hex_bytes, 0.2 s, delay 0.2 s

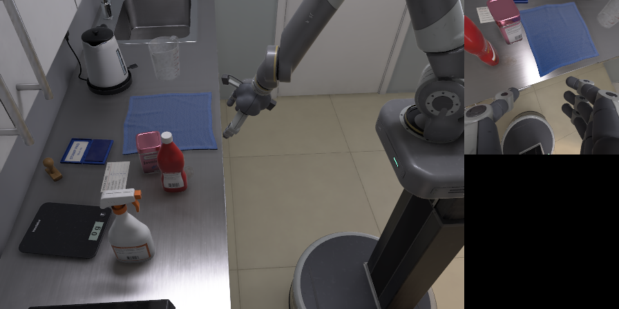R 2 788 910, -40 88 27, 32 -14 94, 87, tips 0 -56 176, 30 54 178, 0 54 178, -30 54 178. Camera 963, 0 72 69, 100 1 0

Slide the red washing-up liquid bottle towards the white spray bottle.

8356F489B73B91677C6C4800800800800800800800800800800800800
